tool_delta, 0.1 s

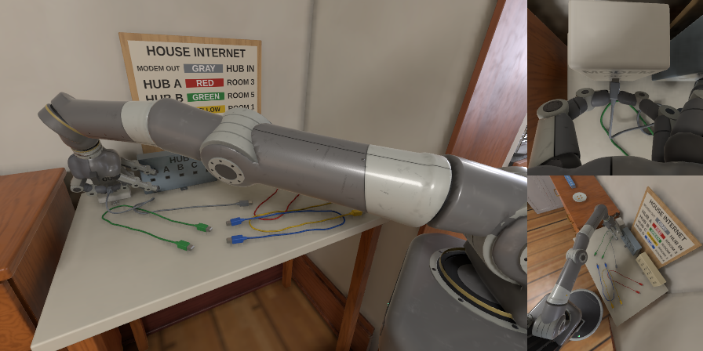R -454 351 644, -18 87 45, 91 -3 41, 11, tips 0 -20 156, 30 126 155, 0 14 160, -30 122 159. Base. Camera 1223, 0 42 91, 100 -1 0

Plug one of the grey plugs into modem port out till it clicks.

R500502502500500500498t500500501i500500500m500499500r500501500 B500500500
